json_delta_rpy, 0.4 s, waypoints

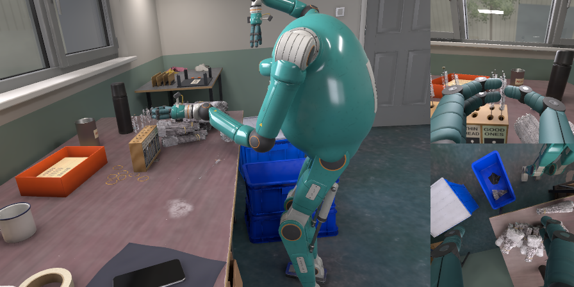R 298 -451 1141, 0 0 -100, 0 100 0, 126, tips 0 -75 146, 12 74 147, -12 74 147. L 632 136 935, 97 23 6, 23 -97 0, 3, tips 0 12 129, 12 -9 131, -12 -9 130. Base. Camera -89 1319 1273, 33 -88 -35, -94 -32 -8

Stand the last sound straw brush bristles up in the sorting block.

{"right": {"position": {"x": 0.0, "y": -0.1, "z": -0.1}, "rotation": {"roll": 0.1, "pitch": -0.2, "yaw": 0.0}}, "left": {"position": {"x": -1.3, "y": 0.1, "z": -0.6}, "rotation": {"roll": 0.0, "pitch": -0.7, "yaw": -0.1}, "grip": 0.10, "thumb": {"thumb_x": 0.0, "thumb_y": 5.2, "thumb_z": 0.2}, "index": {"index_x": 0.0, "index_y": -5.5, "index_z": 0.1}, "middle": {"middle_x": 0.0, "middle_y": -5.0, "middle_z": 0.2}}, "base": {"forward": 0.7, "left": -0.2, "turn_left": 0.0}}
